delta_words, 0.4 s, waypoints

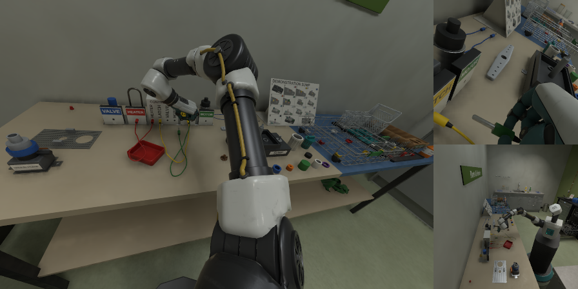R -71 354 606, 9 97 22, 94 -16 29, 0, tips 18 36 106, 18 57 108, 6 45 63, -10 43 56, -22 41 51. Base. Head -67 34. Camera 448, 11 61 78, 99 -17 0

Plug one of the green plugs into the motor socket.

R right 110 down 37 away 37 tipaway 1 cw 2 tipright 6 close 1t503525483i506476481m500500500r500500500l500500500
